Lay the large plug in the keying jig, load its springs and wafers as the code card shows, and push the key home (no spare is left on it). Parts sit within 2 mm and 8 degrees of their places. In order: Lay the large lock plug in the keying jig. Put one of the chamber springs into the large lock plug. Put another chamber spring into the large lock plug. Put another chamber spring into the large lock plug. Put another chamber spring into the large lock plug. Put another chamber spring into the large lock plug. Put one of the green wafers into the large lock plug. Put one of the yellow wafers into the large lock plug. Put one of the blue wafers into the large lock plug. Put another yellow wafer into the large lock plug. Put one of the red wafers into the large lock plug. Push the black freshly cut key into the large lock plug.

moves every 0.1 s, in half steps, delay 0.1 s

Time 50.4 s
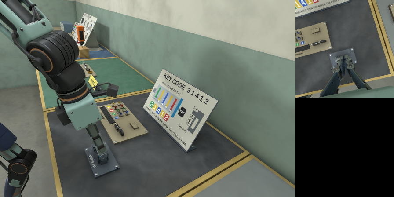C529 R477592342524596513552499415002e392469341

R500500500500500500503
R500498500
R500494500
R500488500
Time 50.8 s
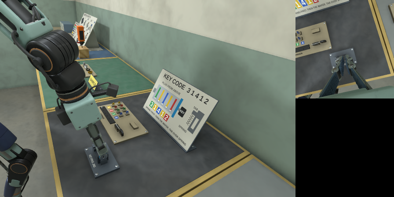C529 R477591342524596513552499415008e392469341

R500482500
R501482510499500501500
R504482524498500504500
R504486543497500506500
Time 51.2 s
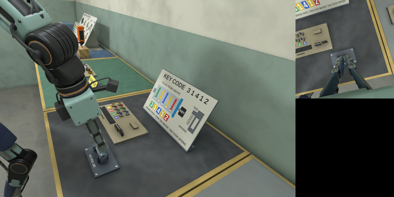C529 R477588342524596513552499415008e391467342

R505490561496500507500
R505494578494500508500
R507496592495500510500
R505500599495500510500
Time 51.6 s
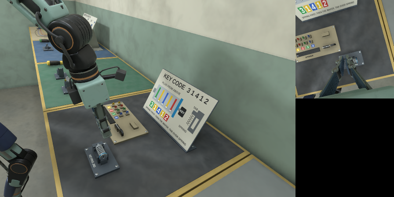C529 R478586355519598510552499415008e394465352

R507504601495500510500
R507506601494500508500
R508510599494500508500
R508512599495500510500
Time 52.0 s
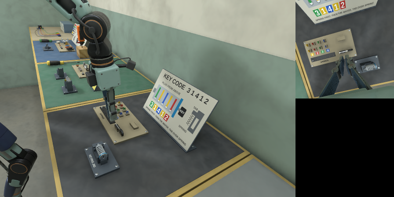C529 R479586377512599506552499415008e400466366

R507516598495500510500
R506520588494500508500
R503522574496500507500
R504524554497500506500
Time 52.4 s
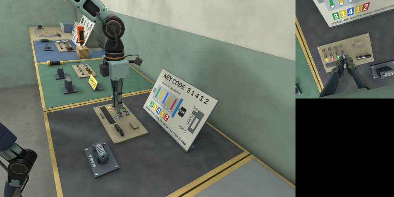C529 R480590398504600502552499415008e405473380

R503524533497500506500
R502522517
R501518507
R500514500
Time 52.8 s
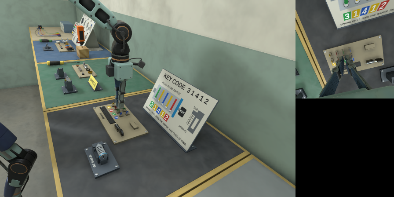C529 R481595407500600500552500415008e409479386

R500512500
R500510500
R500506500
R500504500
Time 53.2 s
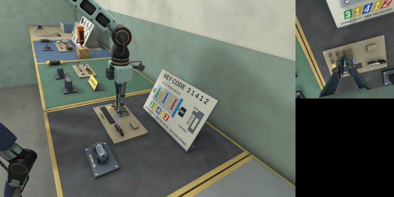C529 R481598407500600500552500415008e410480386

hold
hold
hold
R500500500500500500492
hold
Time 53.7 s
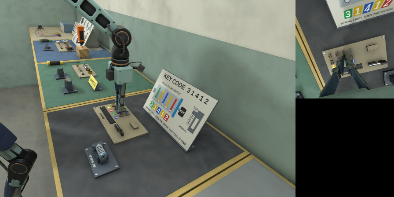C529 R481598407501600500552500415008e410481386

hold
hold
hold
hold
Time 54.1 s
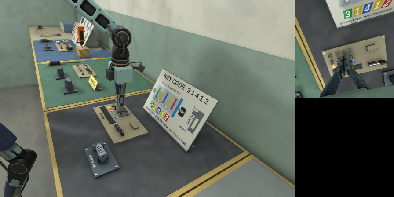C529 R481598407501600500552500415001e410481386

R499496501
R499492501
R499488501
R500484500
R500478500
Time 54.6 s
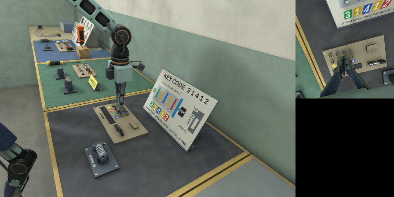C529 R481597407501600500552500415001e410480386

R500476497
R499474490
R499474479
R497474459
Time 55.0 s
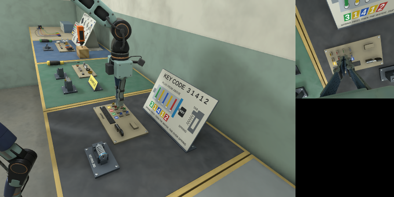C529 R481592406501600500552500415001e408477386

R493478440
R492478425
R491482415
R493486411
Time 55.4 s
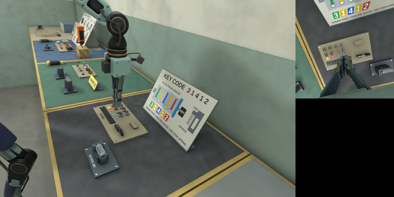C529 R480586394501600500552500415001e405472379

R491490409
R491492409
R490496408
R490500408
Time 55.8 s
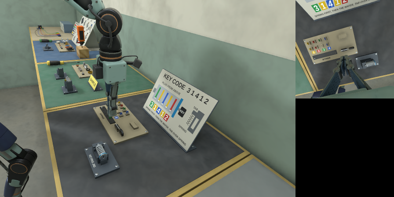C529 R478584374501600500552500415001e402469369

R493500413
R494504423
R495508436
R496510455
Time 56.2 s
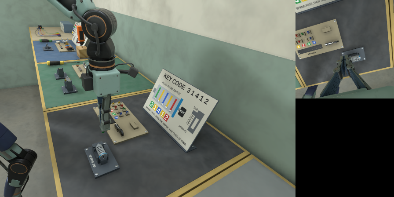C529 R476584355501600500552500415001e401469360

R497512473
R498514486
R499512496
R500510500
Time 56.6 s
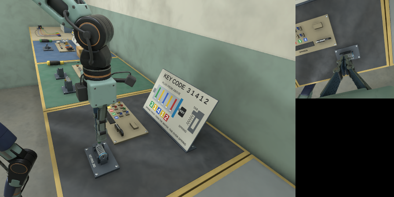C529 R475587348500600500552500415001e401471357

R501506501
R500504500
hold
hold
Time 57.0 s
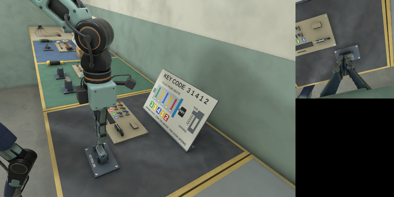C529 R476588348501600500552500415001e401472357

hold
hold
R500504500499500499500
R500506500
R500508500
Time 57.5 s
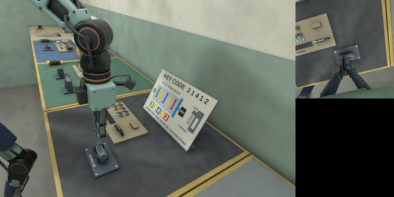C529 R475589348501600499552499415001e401472357

R500510500
R500510500
R500508500
R500506500
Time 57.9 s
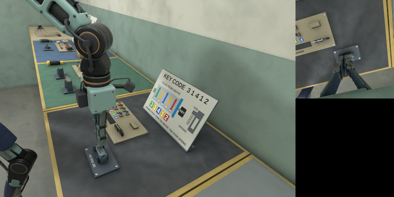C529 R475591348501600499552499415001e402472357

R501504501
hold
R500502500
hold
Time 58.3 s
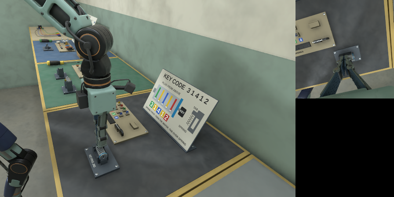C529 R476592348501600499552499415001e402473357

hold
R500498500500500500510
R500498500500500500503
R500498500
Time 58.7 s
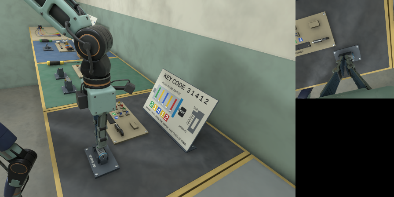C529 R475592348501600499552499415010e402473357

R500494500
R500488500
R500482500
R500480508
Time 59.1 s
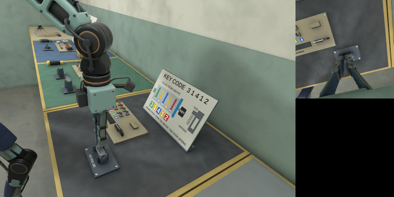C529 R475590348501600499552499415008e402472357

R501482521
R500488541
R498490557
R499494572
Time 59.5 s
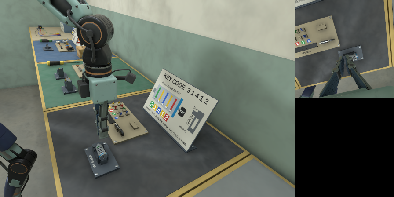C529 R475586354501600499552499415008e401470359

R497498585
R499500592501500501500
R499500592e505500534
R499504592
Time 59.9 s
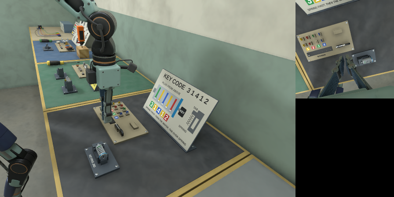C529 R475586373501600499552499415008e401468368

R499506595
R499508595
R497510593
R497512590
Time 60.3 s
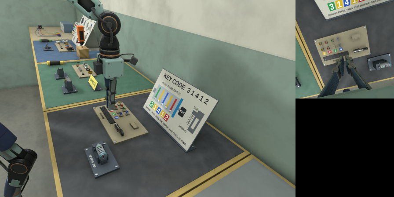C529 R475587394501600499552499415008e402469377

R497514590
R498518582
R499520569
R500522550
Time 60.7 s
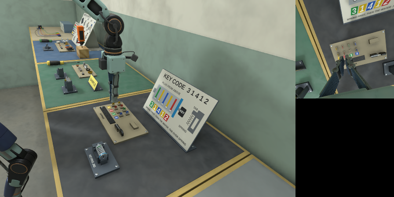C529 R474591412500600499552499415008e404472387

R500522533
R499522517
R500518506
R500514500
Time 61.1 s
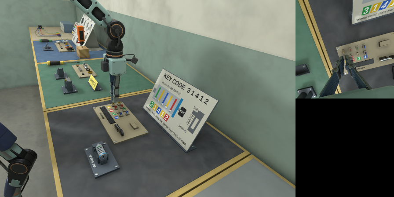C529 R474595419500600500552499415008e406476392

R500512497
R501510499
R500508500
hold
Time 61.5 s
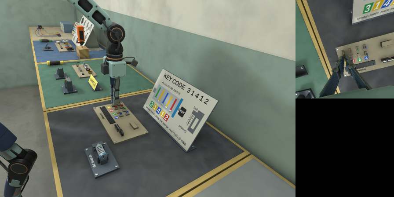C529 R474598419501600500552500415008e407477392

hold
hold
R500500500500500500492
hold
hold
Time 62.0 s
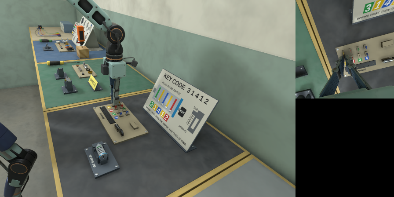C529 R474598419501600500552500415006e407477392

hold
hold
hold
R500496500
R500492500
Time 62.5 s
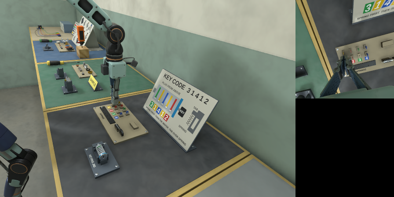C529 R474598419501600500552500415001e407477392

R500488500
R500486500
R500480500
R499476499
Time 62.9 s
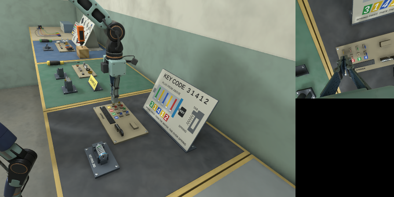C529 R474596419501600500552500415001e406476392

R500474489
R502474476
R501476458
R500478439
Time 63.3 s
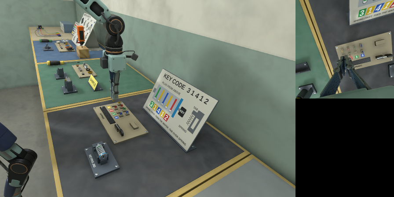C529 R474590416501600500552499415001e405473390

R502480421
R504484411
R503488407
R503490404
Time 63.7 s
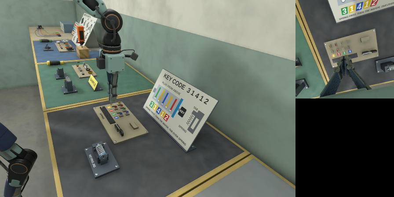C529 R474586400501600500552500415001e402469382

R503490404
R501494405
R503496407
R504498405
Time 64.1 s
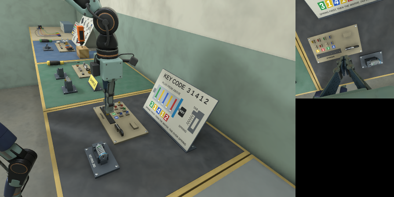C529 R475584379501600500552500415001e401467371

R503500407
R503502410
R504504419
R502508435
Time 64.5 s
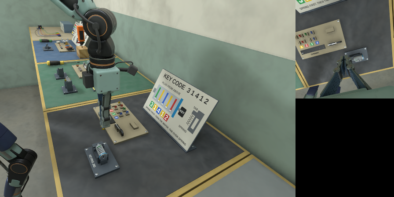C529 R476584358500600500552500415001e400469362

R500512453
R501512469
R502512484
R499512496
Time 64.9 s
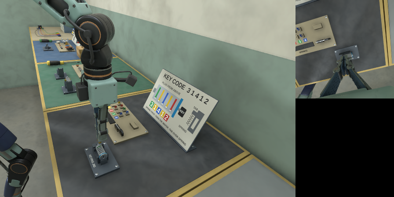C529 R476586347501600500552500415001e401471356

R500510500
R500506500
hold
hold
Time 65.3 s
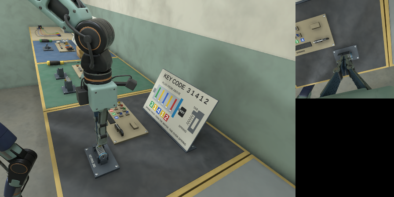C529 R476588347501600500552499415001e401472356

R500500500
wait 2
R501502501
R501504501499500501500
R501508501
R500508500
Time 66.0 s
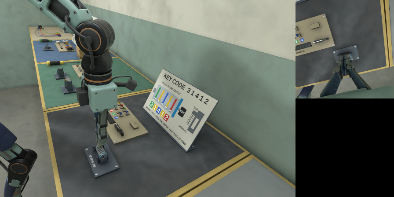C529 R476589347500600499552499415001e402473356

R500510500
R500510500
R500510500
R499508501
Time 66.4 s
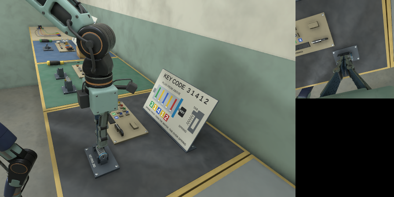C529 R476591347500600499552499415001e403474356

hold
hold
hold
hold
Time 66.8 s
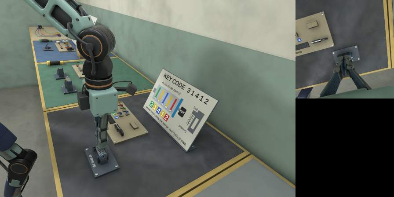C529 R476592347500600499552499415001e403474356

hold
R500500500500500500510
R500500500500500500503
R500498500
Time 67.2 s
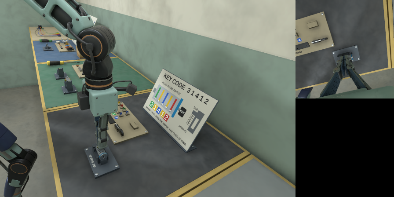C529 R476592347500600499552499415006e403474356

R500494500
R500488500
R500482500
R501480507
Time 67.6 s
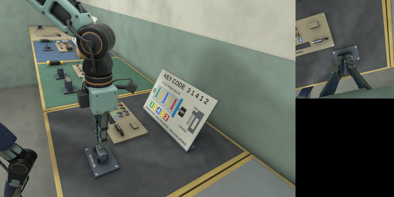C529 R476590347500600499552499415008e402474356

R505480523
R507484543
R511490561
R512496577
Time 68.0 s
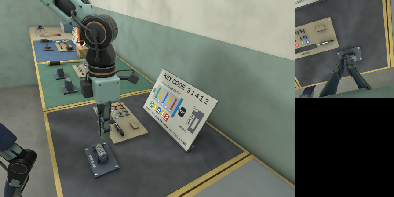C529 R477586353500600499552499415008e402472359

R514500591
R515504601
R517508602
R517512597
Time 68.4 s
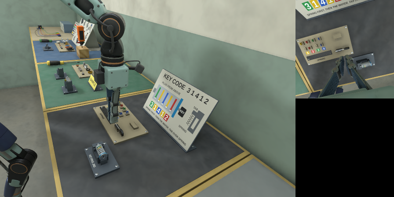C529 R480586374500600499552499415008e404472369

R517516597503500500500
R514520588
R512524574
R507526554
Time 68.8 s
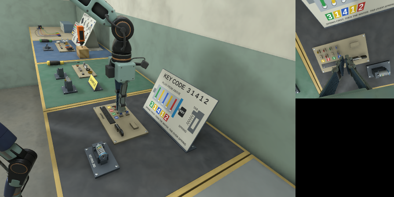C529 R484590394499600500552500415008e408477379

R506524533
R502522517
R501520507
R500516500
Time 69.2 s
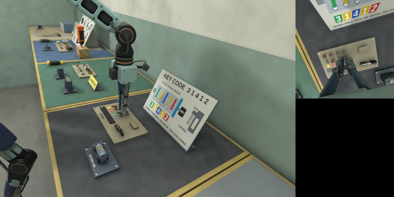C529 R485595401500600500552500415008e411482384

R501512499
R501508499
R500506500
R499504499
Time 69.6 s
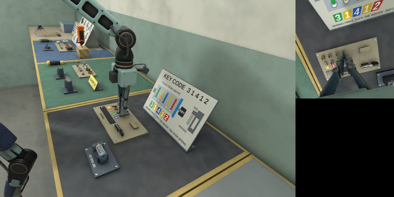C529 R485598401500600500552500415008e411483384

hold
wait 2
R500500500500500500492
hold
hold
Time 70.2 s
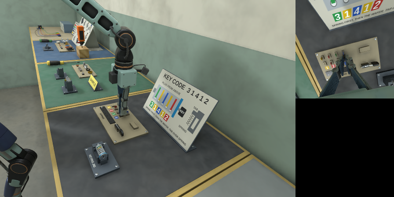C529 R485598400500600500552500415008e412483384

hold
hold
hold
R500496500
R500492500
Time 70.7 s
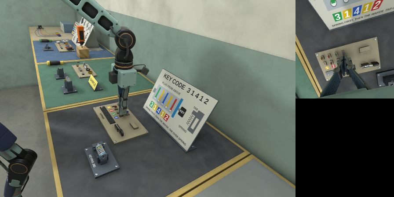C529 R485598400500600500552500415001e412483384

R500488500
R500484500
R500480500
R499476499
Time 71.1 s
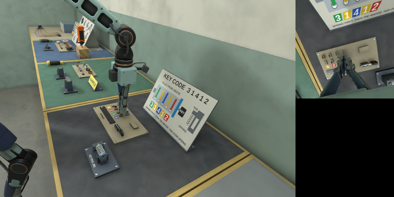C529 R485596400500600500552500415001e411482383

R498472489
R498470474
R494472453
R491476435
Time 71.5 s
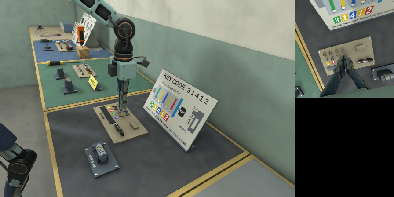C529 R484590398500600500552500415001e409478382

R488478415
R486484403
R486488398
R483490398
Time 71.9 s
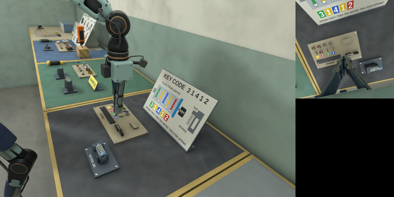C529 R482585380500600500552500415001e405473373

R485494396
R486500401
R488504415e492502453
R489506430
